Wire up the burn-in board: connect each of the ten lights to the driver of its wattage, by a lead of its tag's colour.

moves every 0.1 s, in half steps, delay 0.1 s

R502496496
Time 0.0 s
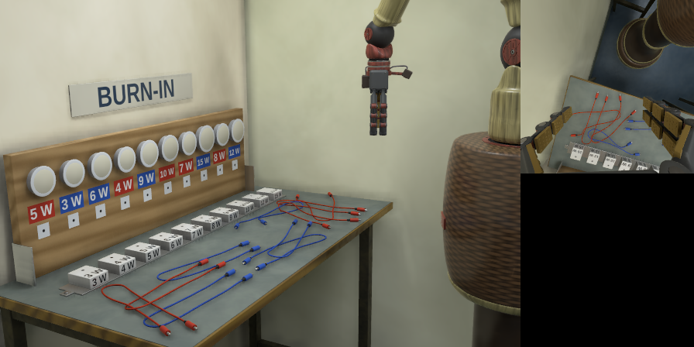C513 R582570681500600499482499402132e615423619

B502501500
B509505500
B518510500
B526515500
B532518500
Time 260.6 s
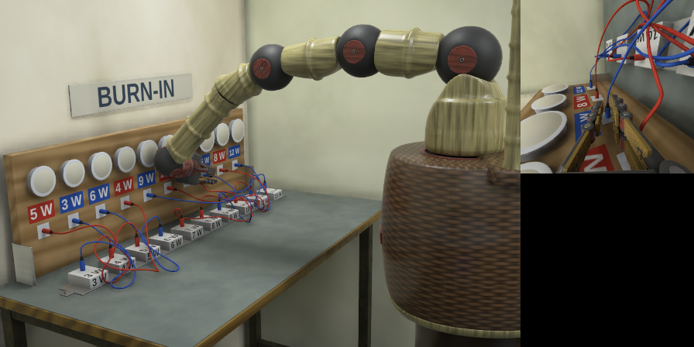C513 R455607713532535588484593468017e507517612

hold
hold
hold
R505494496
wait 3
R503494495503492504500
R503492490503484506500
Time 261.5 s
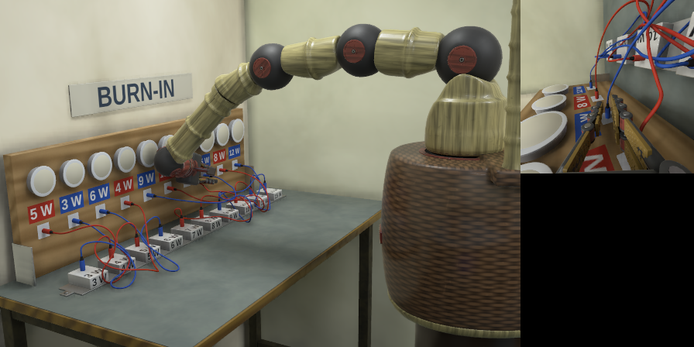C513 R456607712530535589484594468017e507515611

R504486480504480509500
R508480465502478508533
R521458445502480508500
R538434430501486507500
R560430428495490513500
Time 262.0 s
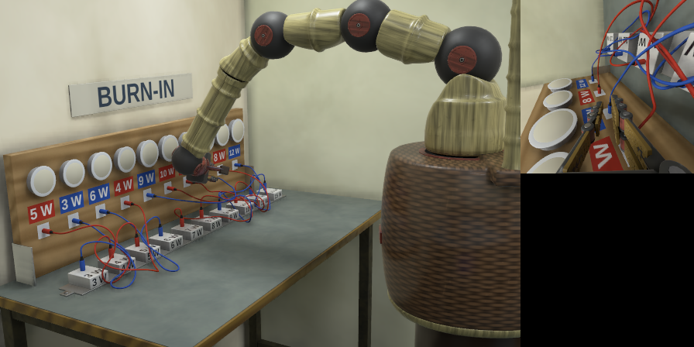C513 R459599702512534593483593468017e509491608

R577444435487492520500
R592460441478494527500
R598470437465498526500
R603478429454502525500
R596486429457504520500
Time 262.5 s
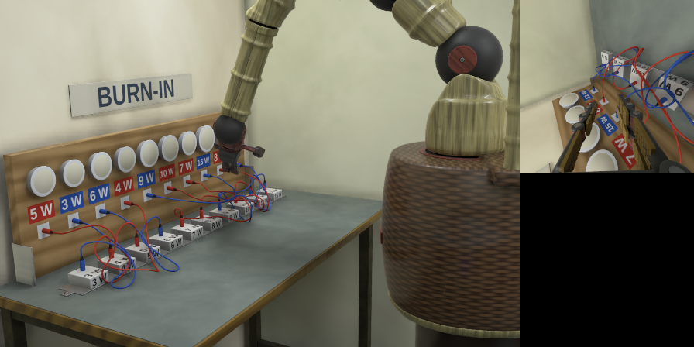C513 R482590685497556583466578447049e526457604

R586494435467504514500
R563502448481502506500
R543500464
R522500480498502499500
R512498491
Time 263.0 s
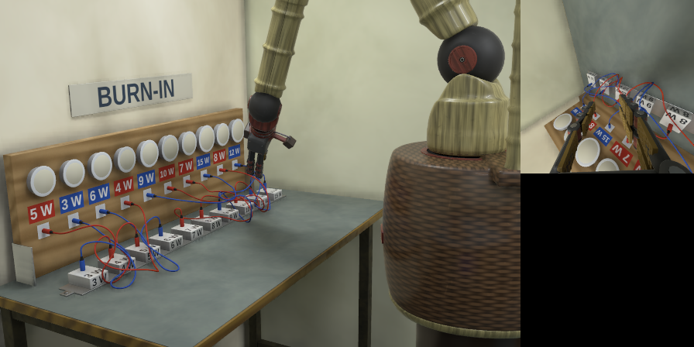C513 R496590674494568573461566436050e535446601

R506496497
hold
hold
hold
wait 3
R501498498
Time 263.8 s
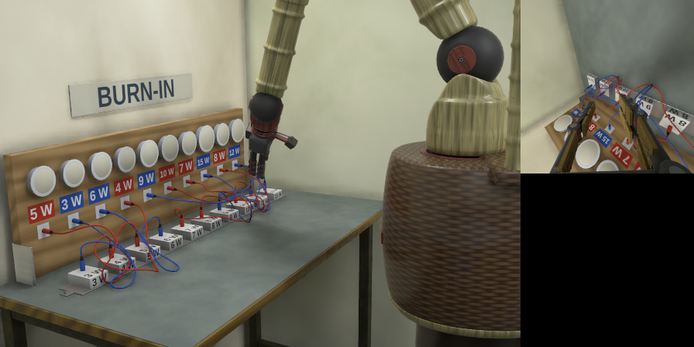C513 R497590673495568573461566436050e536446601

hold
hold
hold
hold
hold
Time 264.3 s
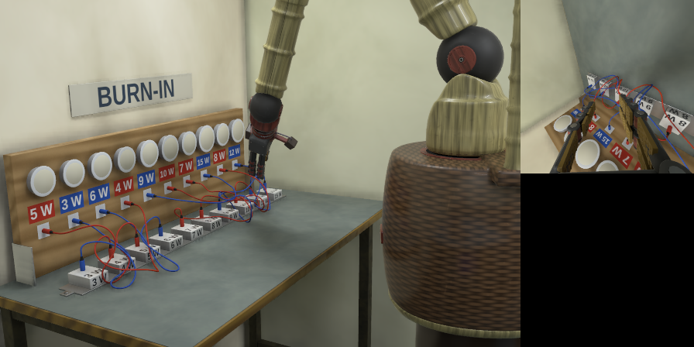C513 R497590674495568573461566436050e535446601

hold
hold
hold
hold
hold
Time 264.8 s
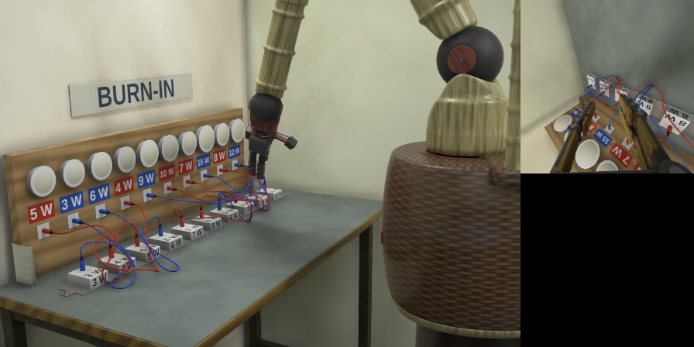C513 R497590674495568573461566436050e535446601

done
